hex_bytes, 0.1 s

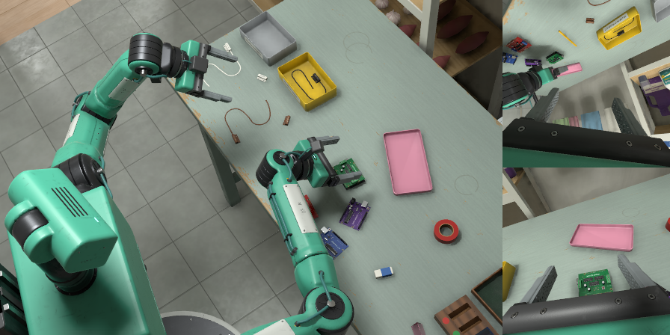R 20 1501 891, 77 51 39, 42 5 -90, 100. L -235 1305 1008, 77 64 8, 18 -33 93, 87. Camera 1595, -12 86 50, 99 14 0

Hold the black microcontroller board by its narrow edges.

78F8078488008008002AF7B87CE8A985E850863658
